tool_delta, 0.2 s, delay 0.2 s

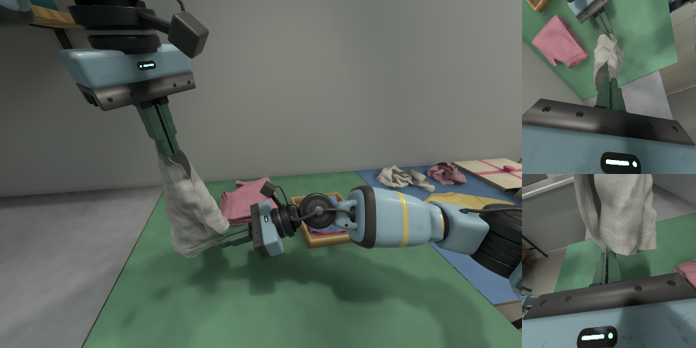R -81 338 234, -94 33 -11, -11 1 99, 2. L -141 114 242, -1 100 10, -59 8 -81, 2. Base. Head -6 34. Camera 501, 0 56 83, 100 0 0

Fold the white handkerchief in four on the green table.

R505494456500478500498 L496513501504516484498 B500500500
